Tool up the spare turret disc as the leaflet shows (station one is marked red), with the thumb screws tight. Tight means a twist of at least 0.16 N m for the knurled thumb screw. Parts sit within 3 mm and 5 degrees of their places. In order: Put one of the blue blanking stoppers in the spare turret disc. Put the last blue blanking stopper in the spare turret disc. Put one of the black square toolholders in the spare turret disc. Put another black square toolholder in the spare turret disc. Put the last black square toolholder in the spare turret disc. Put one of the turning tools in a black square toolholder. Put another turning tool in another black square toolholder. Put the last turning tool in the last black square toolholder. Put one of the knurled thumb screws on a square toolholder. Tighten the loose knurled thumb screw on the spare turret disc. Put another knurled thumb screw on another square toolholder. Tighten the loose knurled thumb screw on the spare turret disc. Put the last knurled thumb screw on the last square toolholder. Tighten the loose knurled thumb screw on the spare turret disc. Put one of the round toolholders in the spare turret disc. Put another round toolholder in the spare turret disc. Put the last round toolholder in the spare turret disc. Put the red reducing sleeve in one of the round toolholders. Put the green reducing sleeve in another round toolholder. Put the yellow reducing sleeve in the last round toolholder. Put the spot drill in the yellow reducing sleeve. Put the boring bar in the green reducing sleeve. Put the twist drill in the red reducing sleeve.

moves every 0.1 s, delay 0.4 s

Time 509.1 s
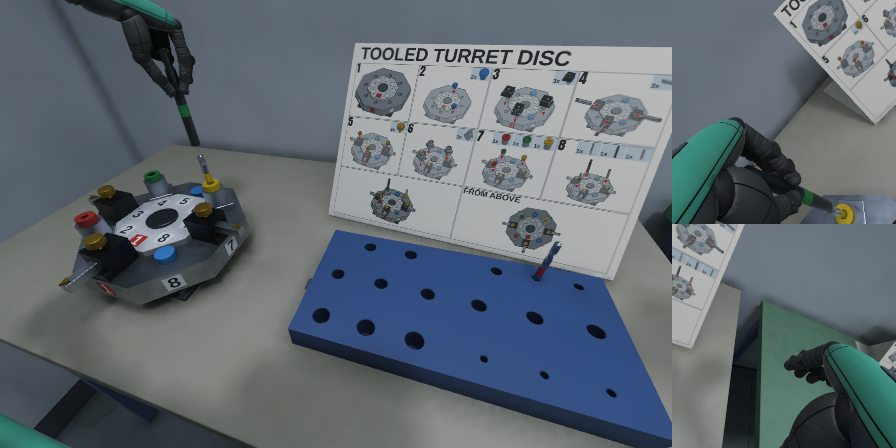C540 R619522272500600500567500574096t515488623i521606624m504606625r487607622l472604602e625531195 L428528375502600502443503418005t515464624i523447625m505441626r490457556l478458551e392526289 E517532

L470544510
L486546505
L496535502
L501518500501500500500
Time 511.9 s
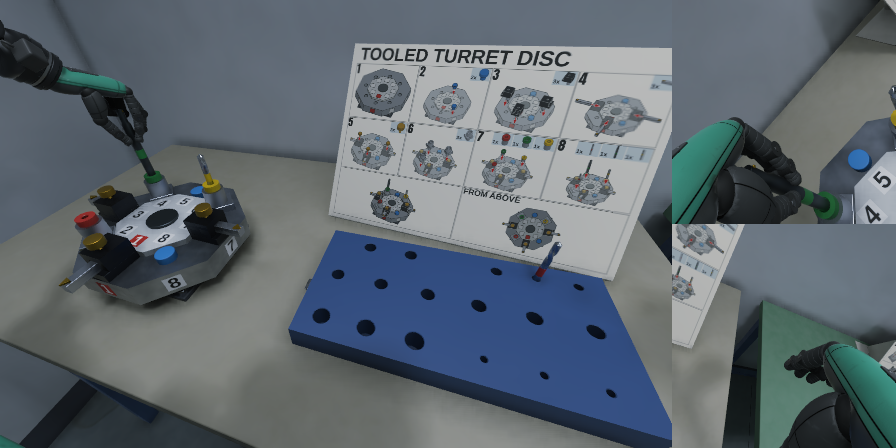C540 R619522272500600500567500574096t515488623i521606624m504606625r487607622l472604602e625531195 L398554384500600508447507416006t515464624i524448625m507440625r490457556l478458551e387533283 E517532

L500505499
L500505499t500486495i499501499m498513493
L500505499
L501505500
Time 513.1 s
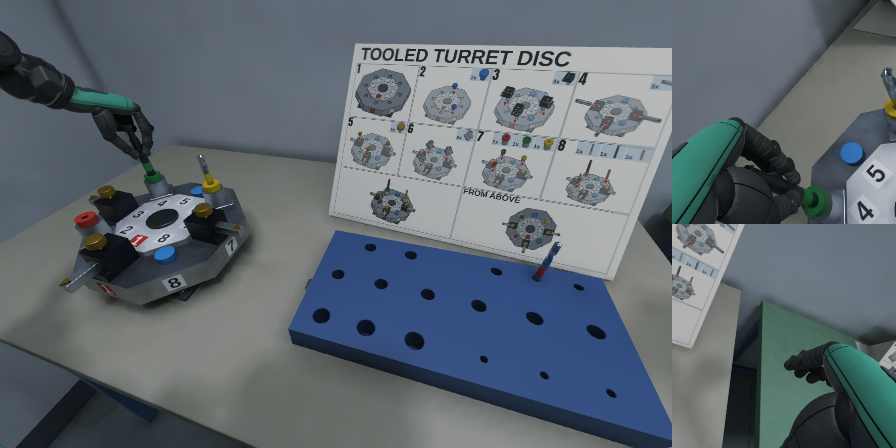C540 R619522272500600500567500574096t515488623i521606624m504606625r487607622l472604602e625531195 L398562384500600508447507416005t515464624i523447625m505441625r490457556l478458551e385535281 E517532

Li500502500m501511495
Lm501512494
hold
hold
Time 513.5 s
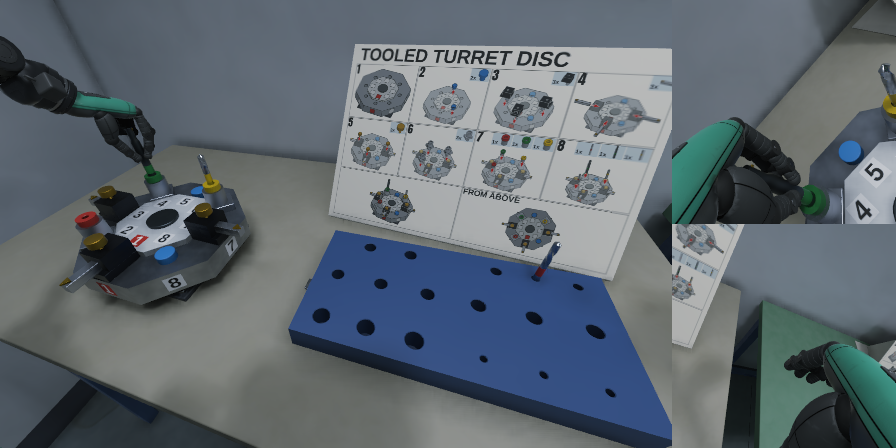C540 R619522272500600500567500574096t515488623i521606624m504606625r487607622l472604602e624531196 L398563385500600509447508416005t515464624i523447625m505441625r490457556l478458551e385535281 E517532

Lt498487496
L500500500t498490497m500509496
Lt499497499i500501500m500503499
Lt500500499i500499500m500499500
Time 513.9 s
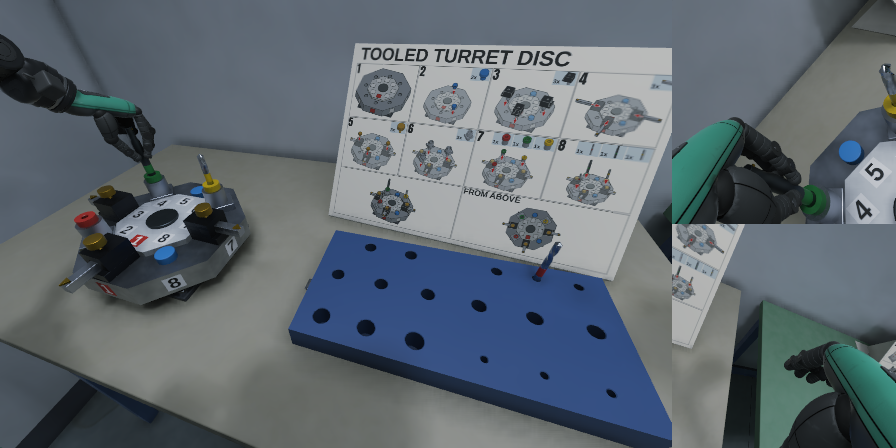C540 R619522272500600500567500574096t515488623i521606624m504606625r487607622l472604602e625531195 L398562384500600508447507416005t516464624i524447625m506441625r490457556l478458551e385535281 E517532

Lt500501500i500498500m500499500
Lt500501500i500497500m500498500
Lt500502500i500497500m500498500
Lt500506500i500492500m500495500r500501501l500501501
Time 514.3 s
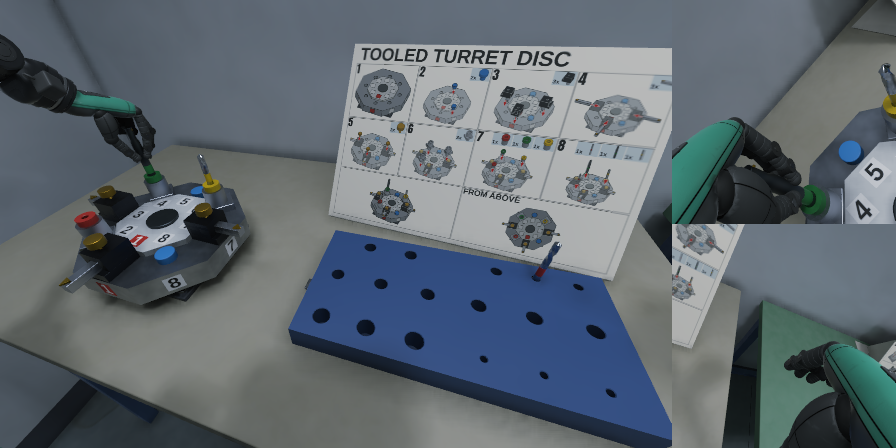C540 R619522272500600500567500574096t515488623i521606624m504606625r487607622l472604602e625531195 L398562384500600508447507416007t516465624i524447625m506440625r490457556l478458551e385535281 E517532

Lt500509500i500488500m500492500r500501502
Lt500506500m500495500r500502506l501502505
Lm500498500r500501504l501501504
Ll501502504
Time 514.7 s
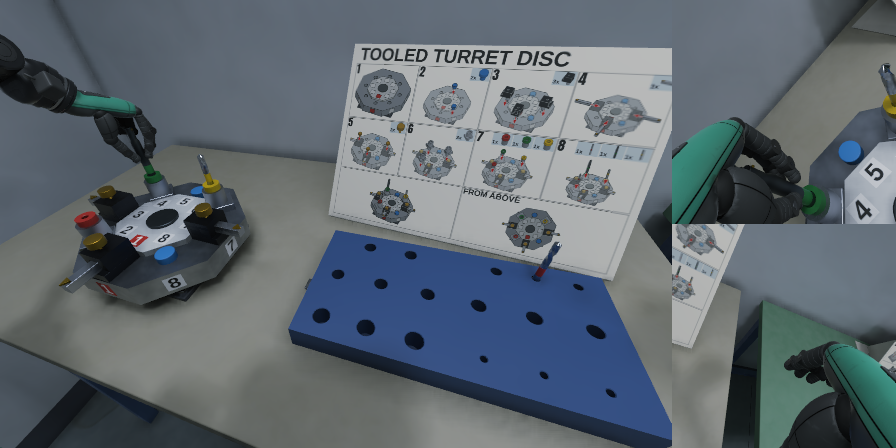C540 R619522272500600500567500574096t515488623i521606624m504606625r487607622l472604602e625531195 L398562384500600508447507416012t515467624i524444625m506437625r490457556l478458551e385535281 E517532

Lr500502503l501501503
Lr500502503
Lr500501503
Ll500500501
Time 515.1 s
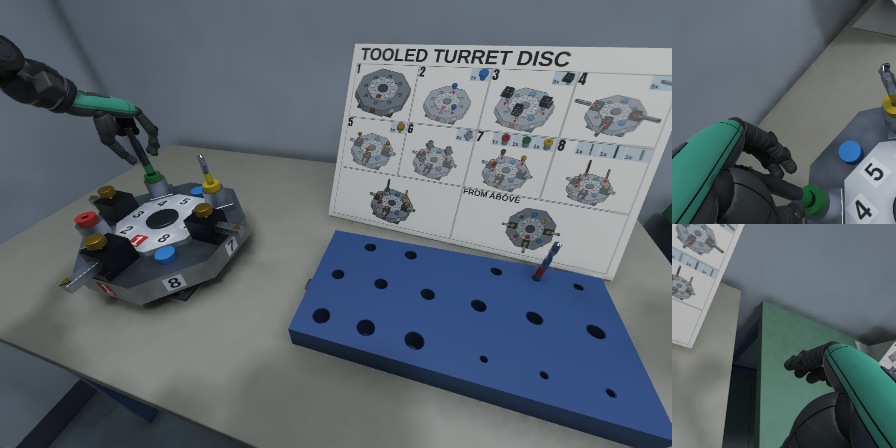C540 R619522272500600500567500574096t515488623i521606624m504606625r487607622l472604602e625531195 L398562384500600508447507416027t515474624i524433625m506432625r490459561l478461556e385535281 E517532

Lr500499502l500500501
L500496500l500500501
L500491500
L500484500
L500480500
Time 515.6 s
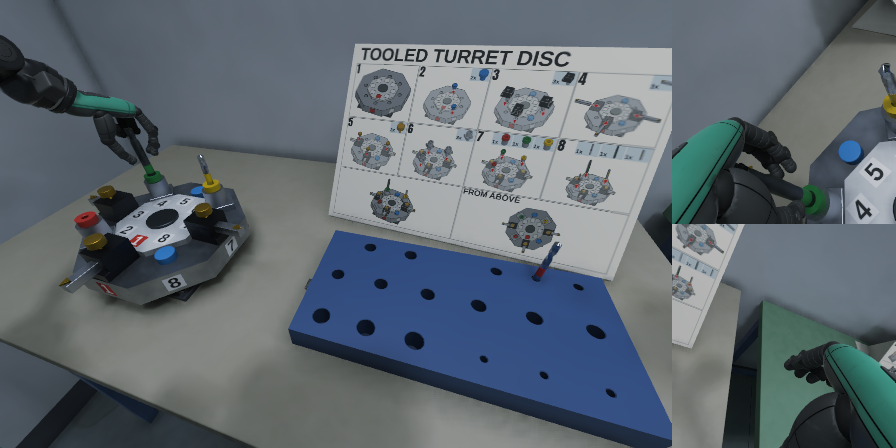C540 R619522272500600500567500574096t515488623i521606624m504606625r487607622l472604602e625531195 L398562384500600508447507416027t515474624i524433625m506432625r490460565l479461558e385535281 E517532

L501477499
L501475499
L500473500
L500472500
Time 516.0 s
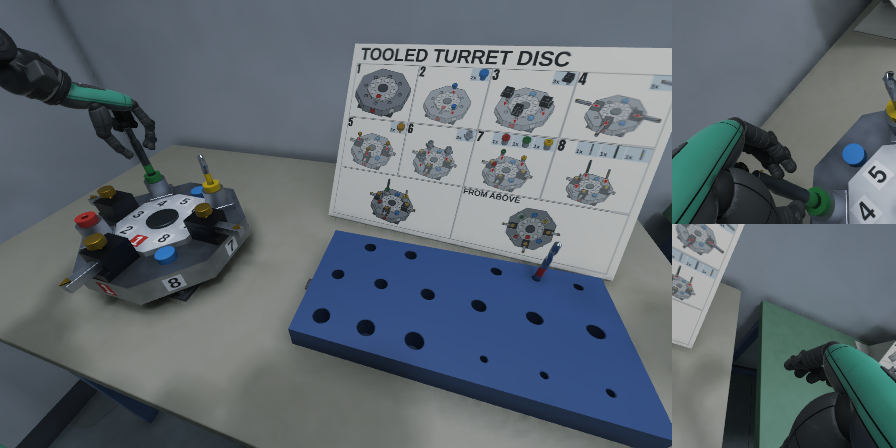C540 R619522272500600500567500574096t515488623i521606624m504606625r487607622l472604602e625531195 L398557384500600508447507416027t515474624i524433625m506432625r490460566l479461559e386534282 E517532

L505471498
L516471494
L533479489
L551493483
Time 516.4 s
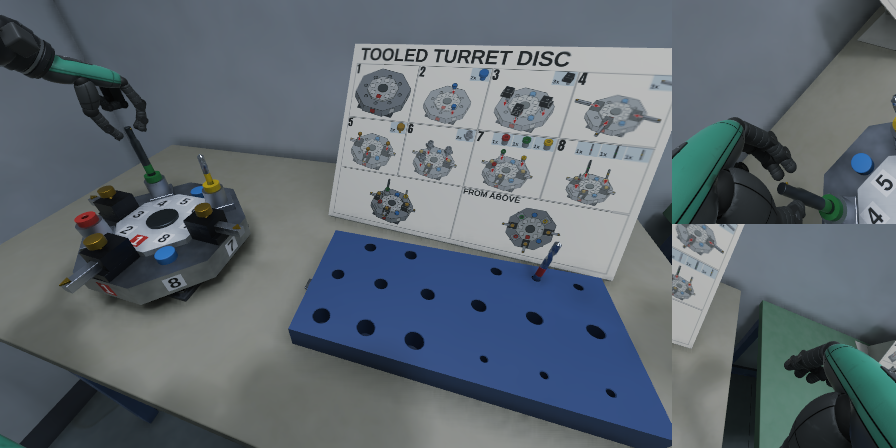C540 R619522272500600500567500574096t515488623i521606624m504606625r487607622l472604602e625531195 L398547384500600508447507416027t515474624i524433625m506432625r490460566l479461559e388532285 E517532

L563504479499500500500
L568509478
L568509478e497500498
L569509478e502498503
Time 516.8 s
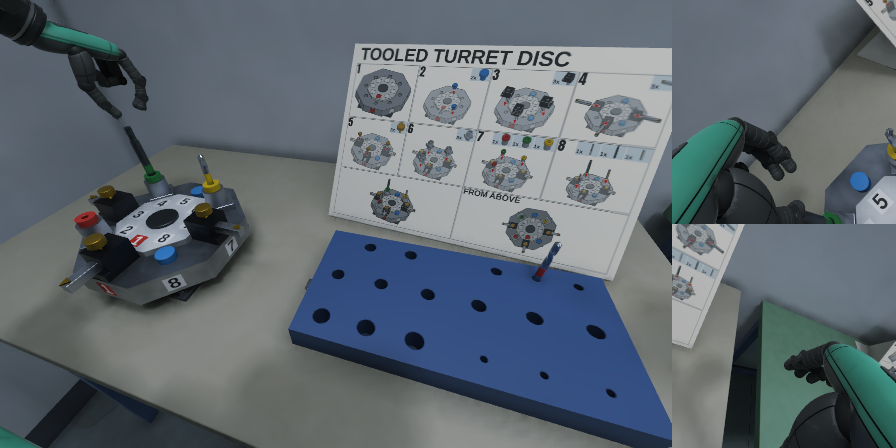C540 R619522272500600500567500574096t515488623i521606624m504606625r487607622l472604602e625531195 L410539380500600509447507416027t515474624i524433625m506432625r490460566l479461559e388531284 E517532

L568508478499501499500e506497508
L568508478498501499500
L568508478
L568508477499500500500
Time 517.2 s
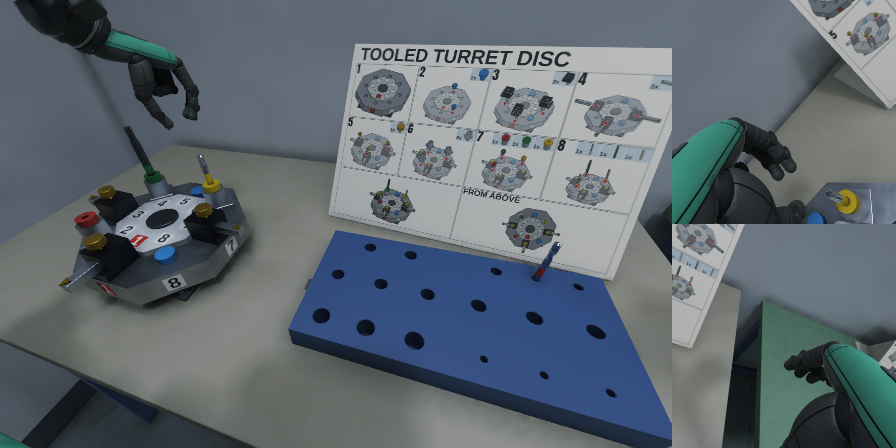C540 R619522272500600500567500574096t515488623i521606624m504606625r487607622l472604602e625531195 L437542372500600508447506415027t515474624i524433625m506432625r490460566l479461559e387532283 E517532

L568508477499500500500
L568508478e528493527
L568508478499500500500e531492527
L567507478e535492527
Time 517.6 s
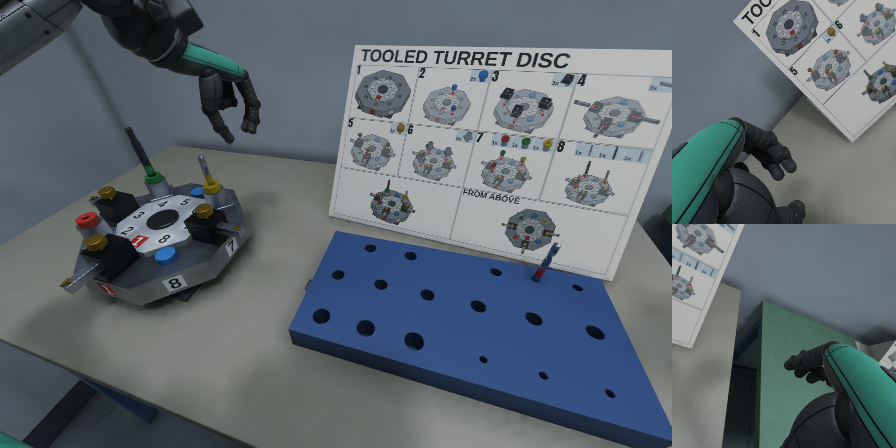C540 R619522272500600500567500574096t515488623i521606624m504606625r487607622l472604602e625531195 L465546363500600506447505416027t515474624i524433625m506432625r490460566l479461559e392532290 E517532

L567507478e541493527
L567508478499500500500e546493526
L568508477e551494524
L568508478e553494520
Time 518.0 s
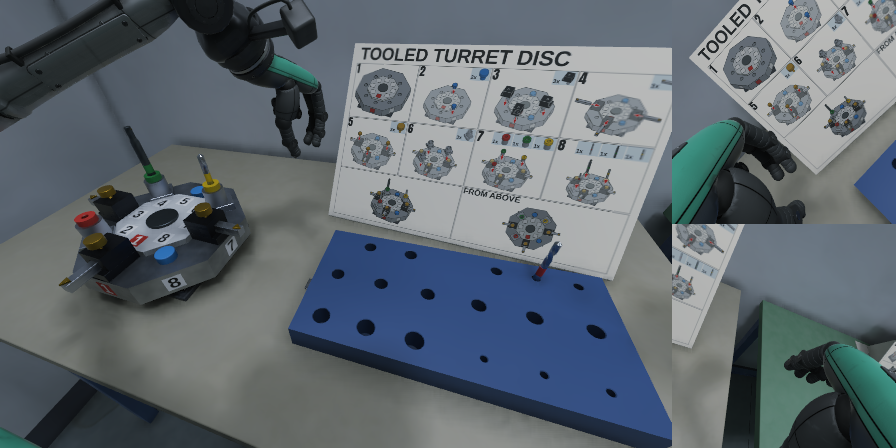C540 R619522272500600500567500574096t515488623i521606624m504606625r487607622l472604602e625531195 L493549354500600505447504416027t515474624i524433625m506432625r490460566l479461559e405528301 E517532

L568508478499500499500e557494516
L567507478e559493511
L567508477e560494506
L567507478500501500500
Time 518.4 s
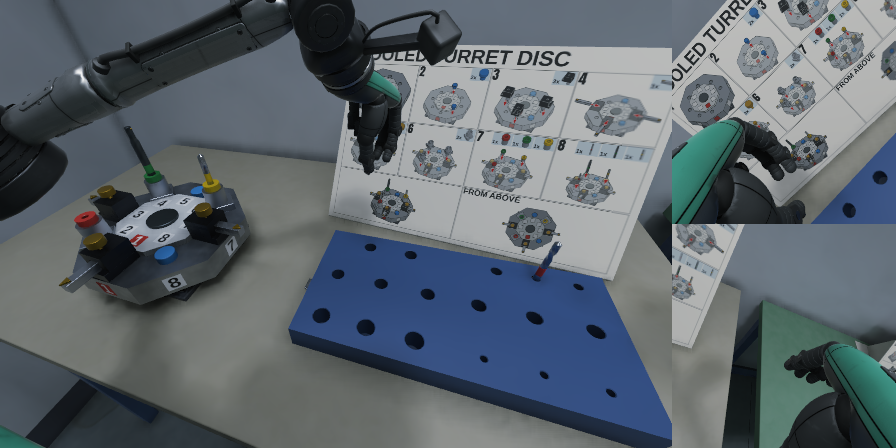C540 R619522272500600500567500574096t515488623i521606624m504606625r487607622l472604602e625531195 L520552345500600503447502415027t515474624i524433625m506432625r490460566l479461559e425526311 E517532

L567508478
L567509478499500499500
L564512479e562500485
L558518481e555496481
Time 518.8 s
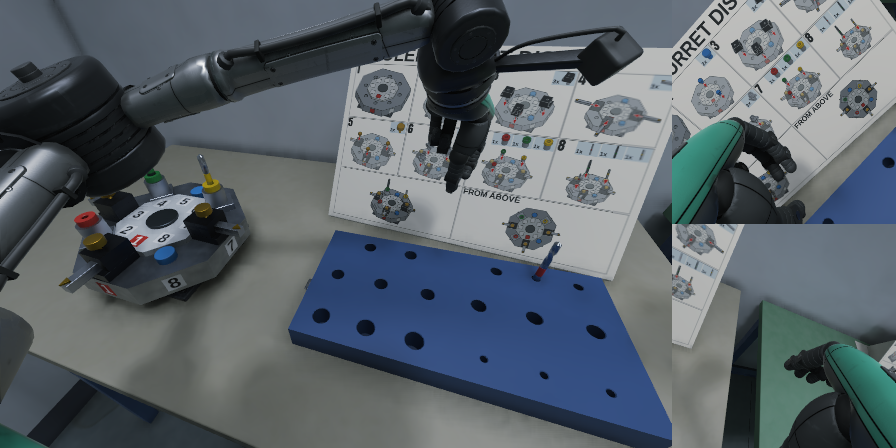C540 R619522272500600500567500574096t515488623i521606624m504606625r487607622l472604602e625531195 L547555336500600502446501416027t515474624i524433625m506432625r490460566l479461559e450523313 E517532

L543524486e539499484
L524527493e521503491
L508523499e506509499
L500512502e501504501
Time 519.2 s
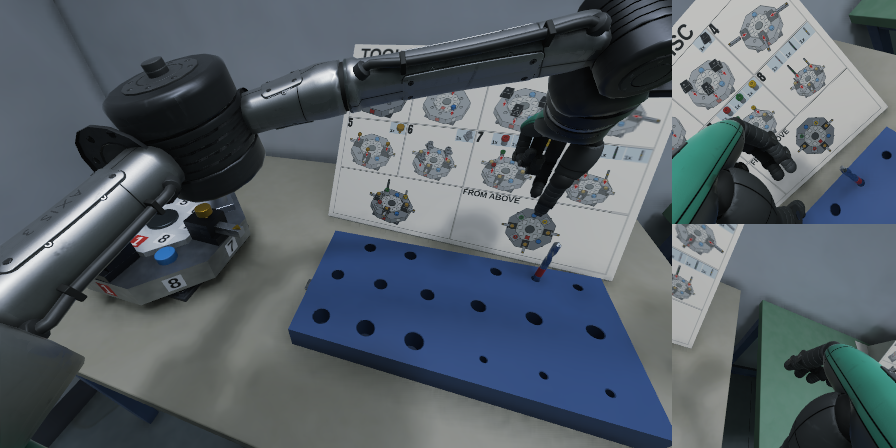C540 R619522272500600500567500574096t515488623i521606624m504606625r487607622l472604602e624531195 L573561327499600500447500415027t515474624i524433625m506432625r490460566l479461559e475523308 E517532

Le499501501
hold
hold
L500510501t500499501i500503500m500503500
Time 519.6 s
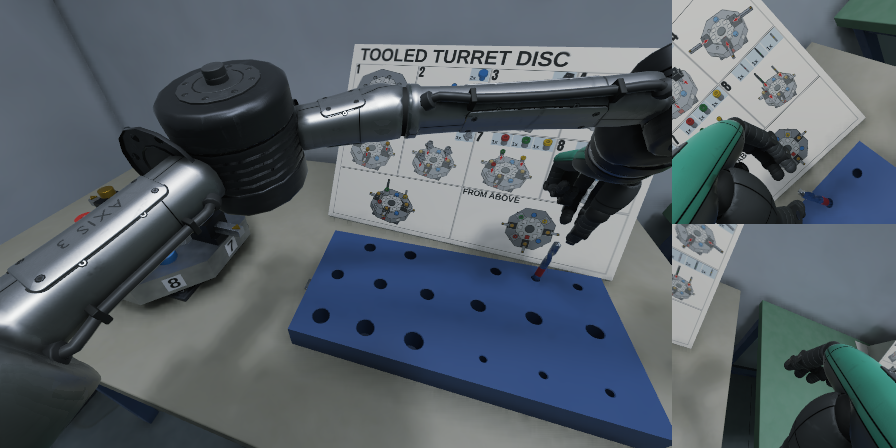C540 R619522272500600500567500574096t515488623i521606624m504606625r487607622l472604602e625531195 L580569325500600500447500416027t515474624i524433625m506432625r490460566l479461559e481525305 E517532

L500519503499500501500t500498500i500502500m500502500
L500526502t500489498i499506499m500506498r500500499l500499499
L500527501t500498500i500501500m500501500r500500501l500500501
L500528500t500492498i499504499m500504499r500500499l500499499
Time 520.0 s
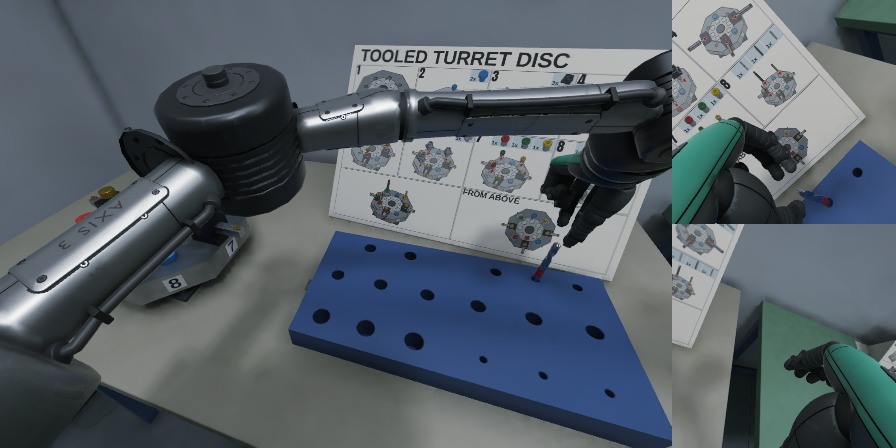C540 R619522272500600500567500574096t515488623i521606624m504606625r487607622l472604602e624531195 L580571326500600501446501416027t515474624i524433625m506432625r490460566l479461559e481525306 E517532

L500527500t500504501i500498500m500499501r500500501l501500501
L500525500e499521502
L500523499e500521501
L500514500
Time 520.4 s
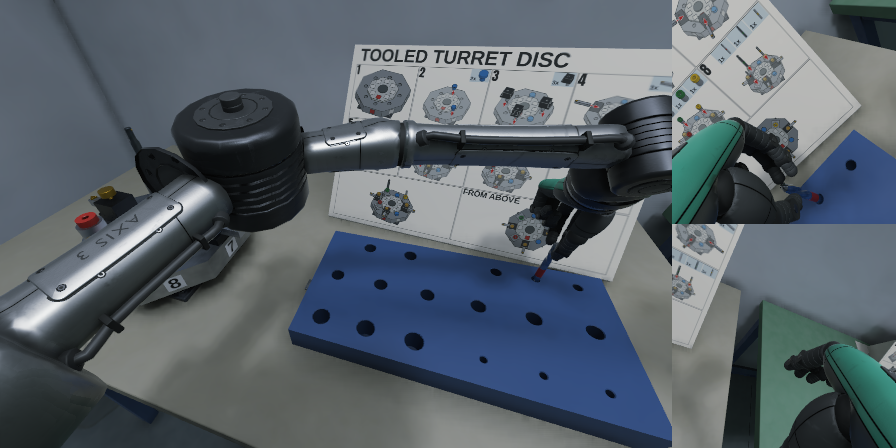C540 R619522272500600500567500574096t515488623i521606624m504606625r487607622l472604602e624531195 L580582326499600500446499416017t515468624i523437625m506436625r490460566l478461559e481531306 E517532

hold
hold
hold
L500500500
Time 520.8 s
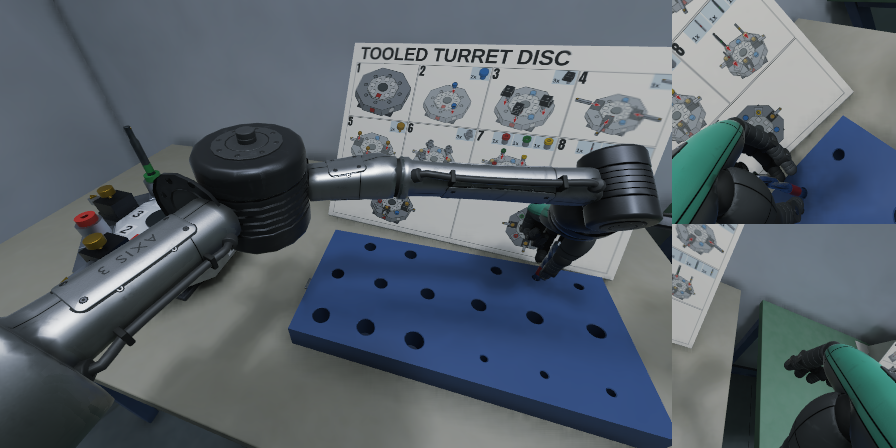C540 R619522272500600500567500574096t515488623i521606624m504606625r487607622l472604602e624531195 L580590326499600500447499416021t515471624i523435625m506436625r490460566l479461560e481537306 E517532

Lt500495500i500503500m500505500
hold
Lt500495500i500503500m500505500
Lt500496500i500504500m500505500
Lt500496500m500505500
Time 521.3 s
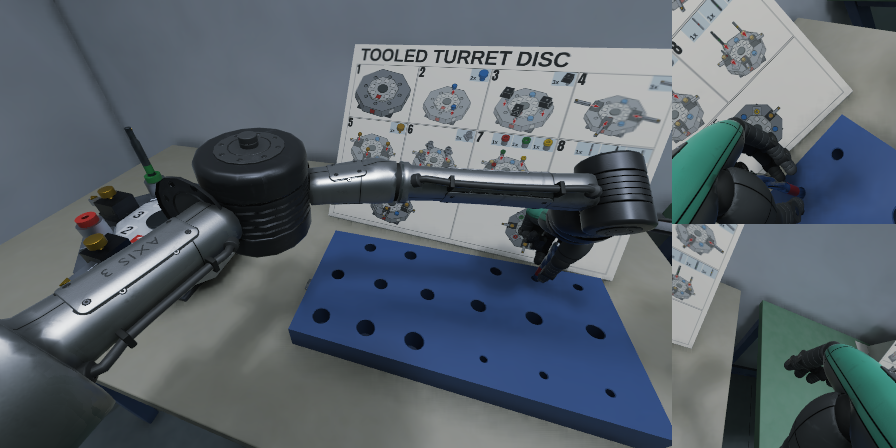C540 R619522272500600500567500574096t515488623i521606624m504606625r487607622l472604602e624531195 L580591326499600500447500416021t515471624i523435625m506436625r490460566l479461560e481537306 E517532

Lt499496500i500504500m500505500
Lt499498500i500504500
Lt500501500i500504500m500500499
Li500504500
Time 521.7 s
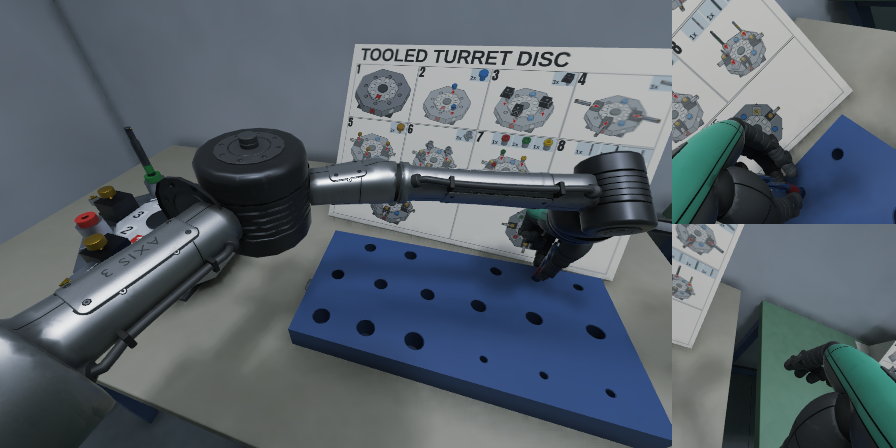C540 R619522272500600500567500574096t515488623i521606624m504606625r487607622l472604602e625531195 L580591326499600500447500415009t516465624i523440625m506442626r490460566l479461560e481537306 E517532

Li500504500
Li500504500
Lt500497499i500500499m500501500
Lt500493498i500500499m500503499r500500498l500500498
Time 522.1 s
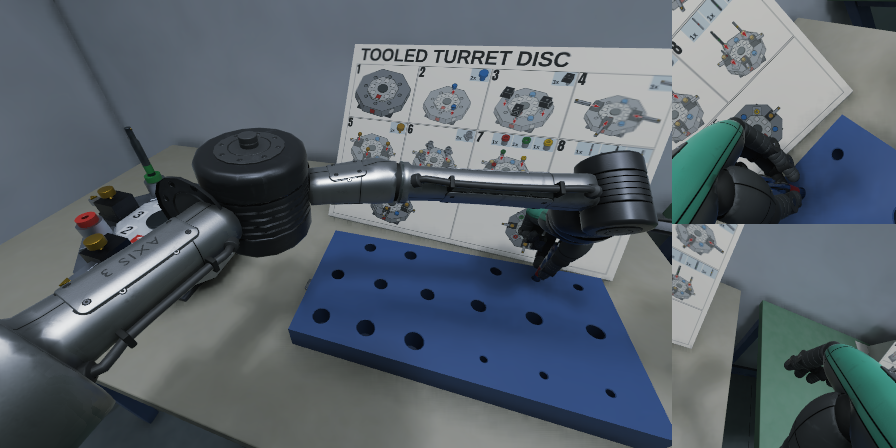C540 R619522272500600500567500574096t515488623i521606624m504606625r487607622l472604602e625531195 L580590326499600500447500416006t515465625i523444625m506444626r490460566l479461560e481537306 E517532

Lr500500497
L500495500l500500497
L500488500t499496499r500500497
L500480500i500501500m500504498r500500497l500500498
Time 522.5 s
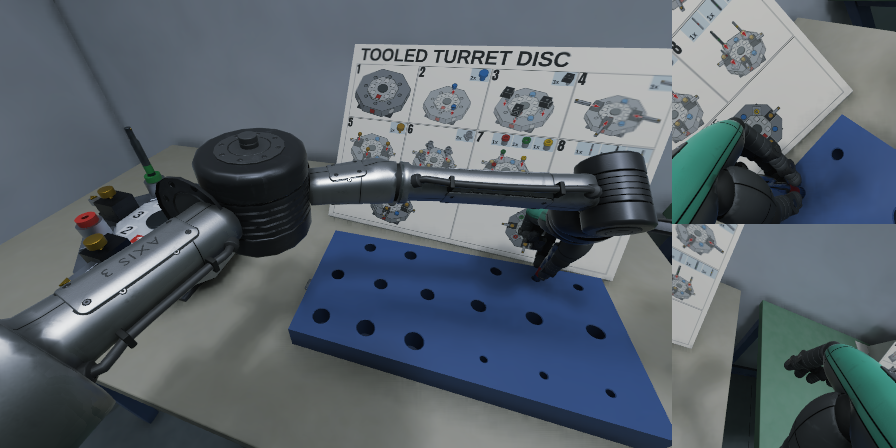C540 R619522272500600500567500574096t515488623i521606624m504606625r487607622l472604602e625531195 L580591326499600500447500415004t516465624i523448625m506444625r490460566l479461560e481537306 E517532

L499476499l500499498
L499472499r500499498
L500469500
L495468501e494484501
